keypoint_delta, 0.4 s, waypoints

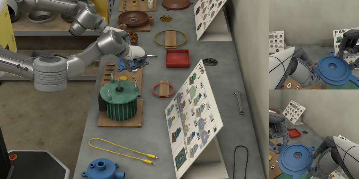R -40 1021 1550, -4 97 24, 92 -6 40, 15, tips 15 28 134, 16 71 135, 7 47 72, -11 45 64. L -87 1026 1659, 22 89 -40, -92 5 -39, 3, tips 16 -37 134, 17 -64 135, 7 -49 68, -11 -46 60. Base. Camera 1246, -2 59 81, 100 4 0

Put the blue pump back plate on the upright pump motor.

R484500479509499506482501496t501508498i501495499m500500500r500501500 L481501470506498501498499498t502463482i508538478m500501500r500501500 B500500500
